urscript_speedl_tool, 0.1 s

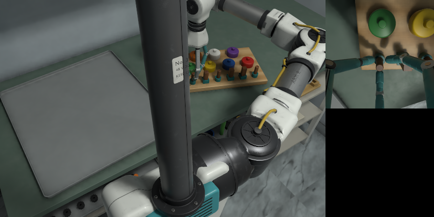R 113 773 876, 2 100 -2, 93 -2 -37, 23, tips 0 -17 200, 16 9 200, -16 9 200. Base. Camera 836, 0 74 67, 100 0 0

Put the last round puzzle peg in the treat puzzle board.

speedl(in_tool([0.000, 0.002, -0.060, 0.00, 0.00, 0.00]), a=5)
rq_move(220)
set_thumb([0.000, 0.000, 0.000])
set_index([0.000, 0.000, 0.000])
set_middle([0.000, 0.000, 0.000])
set_base([0.000, 0.000, 0.00])
